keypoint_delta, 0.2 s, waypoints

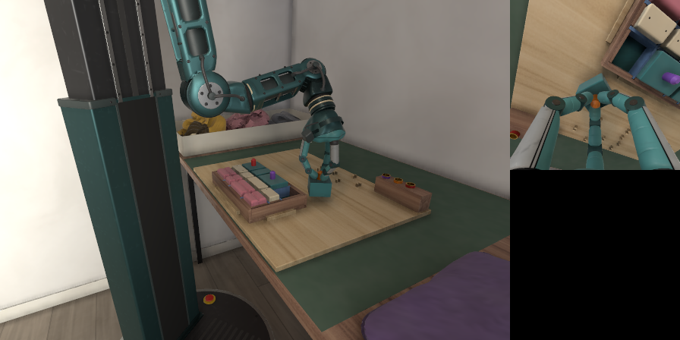R 161 284 670, 0 100 0, -42 0 91, 10, tips 0 -12 152, 12 7 151, -12 7 152. Base. Camera 374, -1 37 93, 100 2 0

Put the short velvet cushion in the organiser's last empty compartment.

R479471496499500511503500490t500510495i487493492m513493492 B500500500
